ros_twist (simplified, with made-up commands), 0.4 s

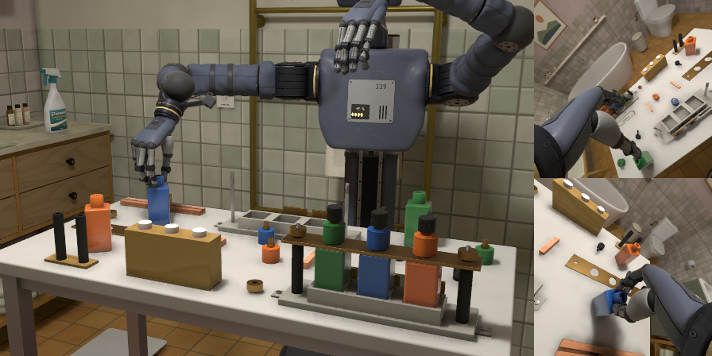R 526 -448 958, 0 0 -100, 95 -32 0, 26, tips 15 26 125, 24 67 126, 6 68 126, -10 40 66, -21 39 60. L 545 -18 1213, 0 0 -100, -94 34 0, 96, tips 15 12 123, 21 -106 124, 4 -106 125, -13 -107 122, -28 -104 102. Base. Camera 1753 72 1277, -95 -21 -24, -21 98 0

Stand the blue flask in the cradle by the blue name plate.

right_twist: {linear: {x: 0.000, y: 0.000, z: 0.000}, angular: {x: 0.00, y: 0.00, z: 0.00}}
right_gripper: {position: 0.006}
right_thumb: {thumb_x: 0.002, thumb_y: 0.008, thumb_z: -0.005}
right_index: {index_x: -0.001, index_y: -0.009, index_z: -0.003}
right_middle: {middle_x: 0.000, middle_y: -0.009, middle_z: -0.003}
right_ring: {ring_x: 0.000, ring_y: 0.000, ring_z: 0.000}
right_little: {little_x: 0.000, little_y: 0.000, little_z: 0.000}
left_twist: {linear: {x: 0.000, y: 0.000, z: 0.000}, angular: {x: 0.00, y: 0.00, z: 0.00}}
left_gripper: {position: 0.096}
left_thumb: {thumb_x: 0.000, thumb_y: 0.000, thumb_z: 0.000}
left_index: {index_x: 0.000, index_y: 0.000, index_z: 0.000}
left_middle: {middle_x: 0.000, middle_y: 0.000, middle_z: 0.000}
left_ring: {ring_x: 0.000, ring_y: 0.000, ring_z: 0.000}
left_little: {little_x: 0.000, little_y: 0.000, little_z: 0.000}
cmd_vel: {linear: {x: 0.000, y: 0.000}, angular: {z: 0.000}}
